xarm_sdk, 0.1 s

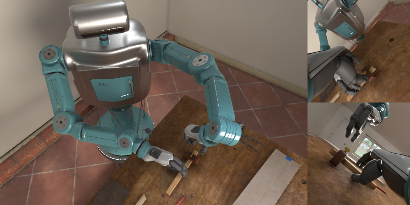R 635 239 885, 38 58 -72, 52 51 68, 34, tips 16 27 123, 21 77 126, 4 77 126. L 585 303 966, 11 8 -99, 81 58 14, 28, tips 15 -17 124, 15 -77 125, 6 -43 74. Camera 953 106 1685, -63 8 -77, 13 99 0
right.set_servo_cartesian([635.0, 238.7, 884.6, 136.7, -6.2, 140.5])
right.set_gripper_position(305)
right.move_thumb(15.9, 27.3, 123.0)
right.move_index(21.3, 76.7, 125.6)
right.move_middle(3.9, 76.9, 125.7)
left.set_servo_cartesian([585.0, 303.3, 965.8, 172.2, -0.2, 125.6])
left.set_gripper_position(245)
left.move_thumb(15.2, -17.4, 124.1)
left.move_index(15.1, -76.7, 124.9)
left.move_middle(6.4, -43.4, 74.1)

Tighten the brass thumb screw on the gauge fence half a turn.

right.set_servo_cartesian([630.9, 229.9, 902.5, 137.0, -6.1, 140.4])
right.set_gripper_position(456)
right.move_thumb(14.9, 10.3, 124.0)
right.move_index(21.4, 78.1, 125.5)
right.move_middle(3.9, 77.4, 125.6)
left.set_servo_cartesian([568.2, 320.8, 981.9, 168.9, 1.4, 125.6])
left.set_gripper_position(247)
left.move_thumb(15.3, -17.2, 124.0)
left.move_index(14.8, -77.1, 124.9)
left.move_middle(6.3, -43.6, 73.6)
